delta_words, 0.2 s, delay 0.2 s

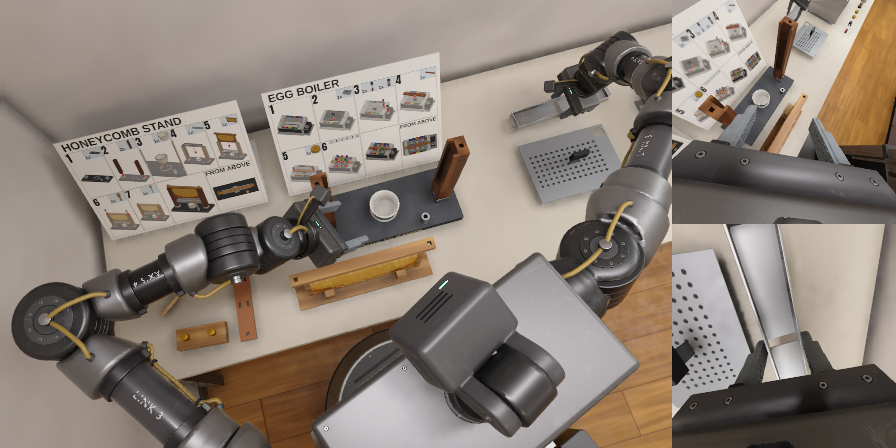R 528 1209 730, -5 98 17, -31 -18 93, 47. L -22 907 310, 56 72 41, 59 0 -81, 74. Base. Camera 1284, -4 95 32, 100 5 0

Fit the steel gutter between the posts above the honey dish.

R left 62 up 96 near 6 ccw 24 close 10 L near 1 B500500500
